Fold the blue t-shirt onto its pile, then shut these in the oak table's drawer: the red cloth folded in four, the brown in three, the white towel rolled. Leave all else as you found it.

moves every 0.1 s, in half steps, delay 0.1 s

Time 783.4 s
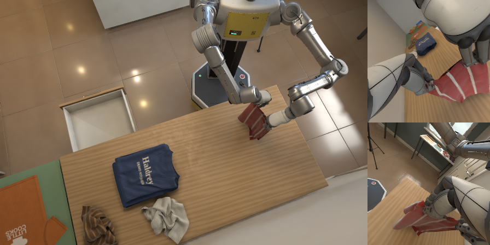C570 R604842400500600500594500533001t516536635i521554635m506554635r488553632e523742433 L615842368500600500594500533000t517461635i523445636m507445636r489449632e698813433

R491498505500500498500t503524491 Lt503476491 B497476500
Rt503524491 Lt503476491 B496469499
Rt503524491 Lt503476491 B494464499
Rt503524491 Lt503476491 B493459500
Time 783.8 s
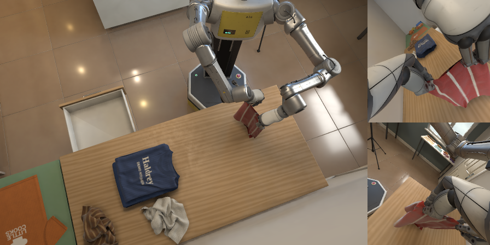C570 R593842401500600500594500533001t516536635i521554635m506554635r488553632e513742434 L604842369500600500594500533000t517461635i523445636m507445636r489449632e689813434

Rt503524491 Lt503476491 B493453500
Rt503524491 Lt503476491 B493449499
Rt503524491 Lt503476491 B492445499
Rt503524491 Lt503476491 B491441499
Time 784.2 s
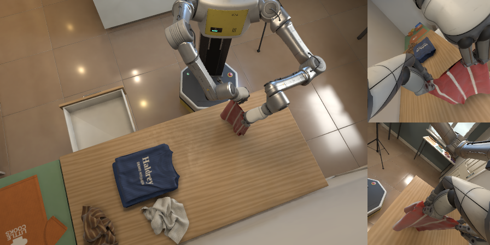C570 R573842405500600500595500533001t516536635i521554635m506554635r488553632e493742438 L584842373500600500595500533000t517461635i523445636m507445636r489449632e669813438

Rt503524491 Lt503476491 B491437499
Rt503524491 Lt503476491 B490435499
R498498504t503524491 Lt503476491 B490432500
Rt503524491 Lt503476491 B490431499
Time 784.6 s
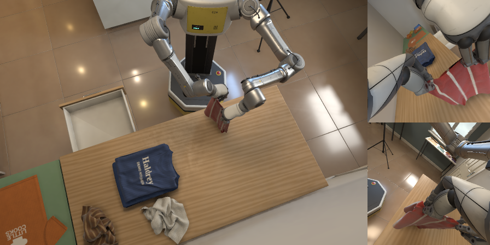C570 R542842410500600500595500532001t516536635i521554635m506554635r488553632e459742444 L553842378500600500595500532000t517461635i523445636m507445636r489449632e634813444

Rt503524491 Lt503476491 B489429499
Rt503524491 Lt503476491 B489428499
Rt503524491 Lt503476491 B489429499
Rt503524491 Lt503476491 B489429499
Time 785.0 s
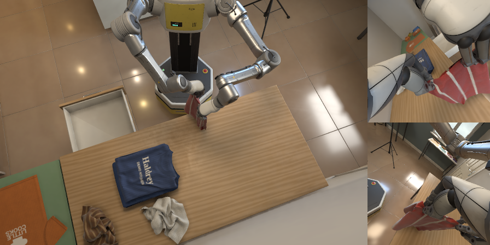C570 R514842415500600500595500532001t516536635i521554635m506554635r488553632e435742449 L525842383500600500595500532000t517461635i523445636m507445636r489449632e611813448

Rt503524491 Lt503476491 B490430499
Rt503524491 Lt503476491 B490432499
Rt503524491 Lt503476491 B490434499
Rt503524491 Lt503476491 B490437500
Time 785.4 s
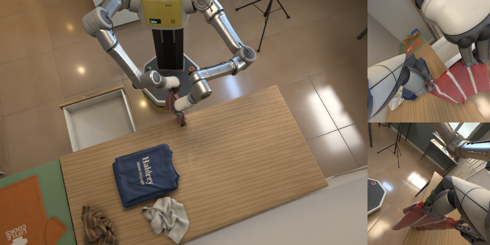C570 R483842421500600500595500532001t516536635i521554635m506554635r488553632e404742455 L494842389500600500595500532000t517461635i523445636m507445636r489449632e580813453

Rt503524491 Lt503476491 B491440500
Rt503524491 Lt503476491 B492443499
Rt503524491 Lt503476491 B492447499
Rt503524491 Lt503476491 B493452499
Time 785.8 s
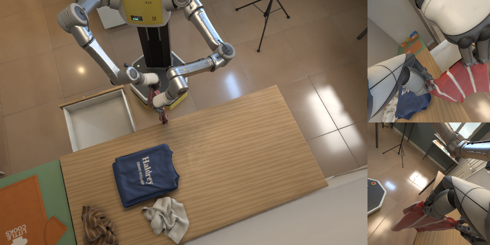C570 R456842426500600500595500532001t516536635i521554635m506554635r488553632e377742460 L467842394500600500595500532000t517461635i523445636m507445636r489449632e553813458

Rt503524491 Lt503476491 B494458500
Rt503524491 Lt503476491 B494463500
Rt503524491 Lt503476491 B495468499
Rt503524491 Lt503476491 B496473499
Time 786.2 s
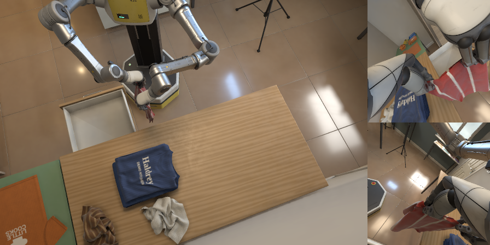C570 R436842430501600500595499532001t516536635i521554635m506554635r488553632e358743463 L447842397500600500595500532000t517461635i523445636m507445636r489449632e534813462

Rt503524491 Lt503476491 B497480500
Rt503524491 Lt503476491 B498486500
Rt503524491 Lt503476491 B499492500
Rt503524491 Lt503476491
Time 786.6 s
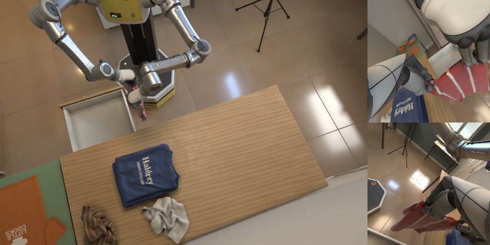C570 R426842431501600500595499531001t516536635i521554635m506554635r488553632e348743465 L437842399500600500595500531000t517461635i523445636m507445636r489449632e523813463

Rt503524491 Lt503476491
Rt503524491 Lt503476491
Rt503524491 Lt503476491
Rt503524491 Lt503476491
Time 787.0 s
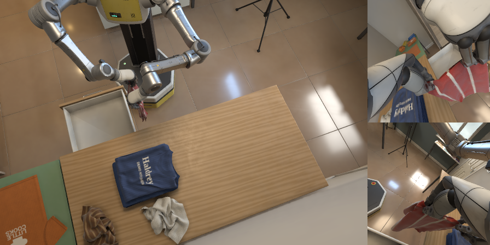C570 R427842431500600500595500532001t516537635i521554635m506554635r488553632e348743465 L437842399500600500595500531000t517461635i523445636m507445636r489449632e523813463

Rt503524491 Lt503476491
Rt503524491 Lt503476491
Rt503524491 Lt503476491
Rt503524491 Lt503476491
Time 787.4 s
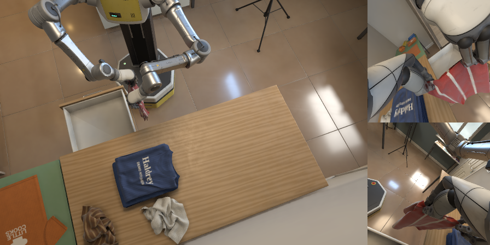C570 R427842431500600500595500532001t516537635i521554635m506554635r488553632e348742465 L437842399500600500595500531000t517461635i523445636m507445636r489449632e523813463

Rt503524491 Lt503476491
Rt503524491 Lt503476491
Rt503524491 Lt503476491
Rt503524491 Lt503476491
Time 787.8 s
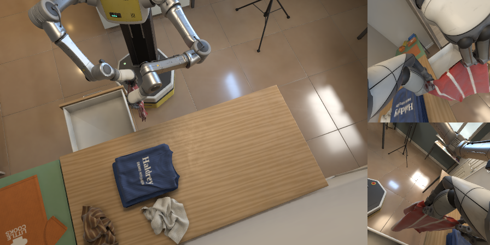C570 R427842431500600500595500532001t516536635i521554635m506554635r488553632e348742465 L437842399500600500595500531000t517461635i523445636m507445636r489449632e523813463

Rt503524491 Lt503476491
Rt503524491 Lt503476491
Rt503524491 Lt503476491
Rt503524491 Lt503476491
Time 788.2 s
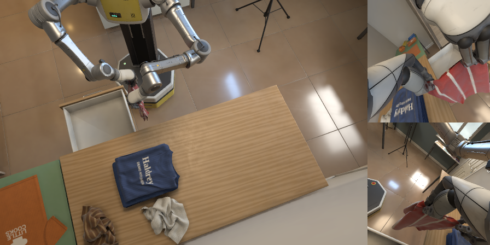C570 R427842431500600500595500532001t516536635i521554635m506554635r488553632e348742465 L437842399500600500595500531000t517461635i523445636m507445636r489449632e523813463

Rt503524491 Lt503476491
Rt503524491 Lt503476491
Rt503524491 Lt503476491
Rt503524491 Lt503476491
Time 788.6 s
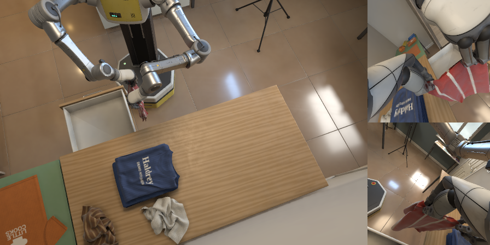C570 R427842431500600500595500532001t516536635i521554635m506554635r488553632e348742465 L437842399500600500595500531000t517461635i523445636m507445636r489449632e523813463

R498516504t503524491 L498516504t503476491
R493552507t503524491 L495552507t503476491
R491580509500498500500t503524491 L493580509t503476491
R491588509t503524491 L493588507500498500500t503476491
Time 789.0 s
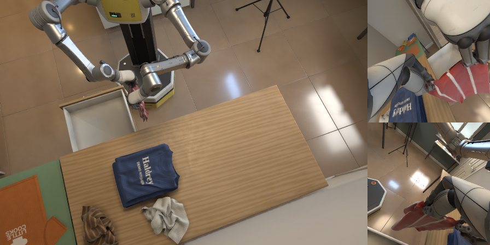C570 R427847432500600500595500532001t516537635i521554635m506554635r488553632e347746463 L437847400500600500595500531000t517461635i523445636m507445636r489449632e523816464

R491588509t503524491 L493588507t503476491
R491588511t503524491 L495588511t503476491
R485584508t503524491 L489580509t503476491
R474574501500500498500t503524491 L476570499500500496500t503476491
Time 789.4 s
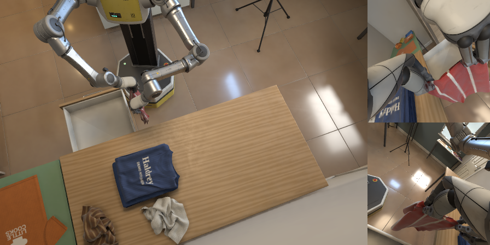C570 R425867433500600500595500533001t516537635i521554635m506554635r488553632e346760457 L436867401500600500595500532000t517461635i523445636m507445636r489449632e523827468

R466568494500500496500t503524491 L467564492501500492500t503476491
R463564490501500494500t503524491 L463562490501500492500t503476491
R463564492t503524491 L465560492501500492500t503476491
R465564492500500496500t503524491 L467560492501500492500t503476491
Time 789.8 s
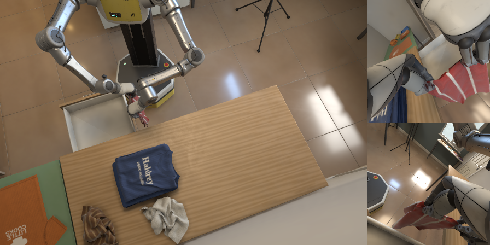C570 R419882432503600501594497533001t516537635i521554635m506554635r488553632e341774454 L430883400504600502595495532000t517461635i523445636m507445636r489449632e515834466

R472552495500500496500t503524491 L474548495501500494500t503476491
R484526500t503524491 L486522498t503476491
Rt503524491 Lt503476491
R500498504t503524491 Lt503476491
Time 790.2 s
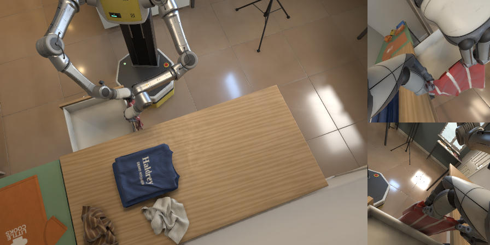C570 R414893430505600502594494533001t516537635i521554635m506554635r488552632e337784453 L425893398508600503594491532000t517461635i523445636m507445636r489449632e508838464

Rt503524491 Lt503476491
Rt503524491 Lt503476491
Rt503524491 Lt503476491
Rt503524491 Lt503476491 B501498500
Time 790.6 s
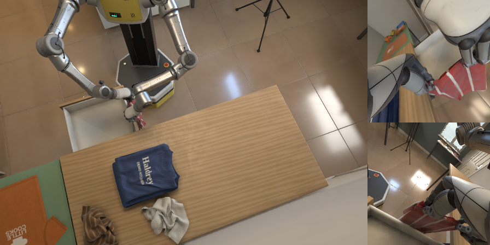C570 R414893430505600502594495533001t516537635i521554635m506554635r488553632e337784453 L425893398508600503594491532000t517461635i523445636m507445636r489449632e508838464

Rt503524491 Lt503476491 B505490500
Rt503524491 Lt503476491 B510477501
Rt503524491 Lt503476491 B514466501
Rt503524491 Lt503476491 B519456501
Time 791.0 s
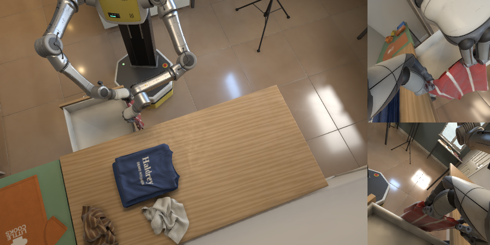C570 R410893429504600502594495533001t516537635i521554635m506554635r488553632e332784451 L421893397507600503594492532000t517461635i523445636m507445636r489449632e503838462

Rt503524491 Lt503476491 B522449501
Rt503524491 Lt503476491 B524445502
Rt503524491 Lt503476491 B524445502
Rt503524491 Lt503476491 B523447501
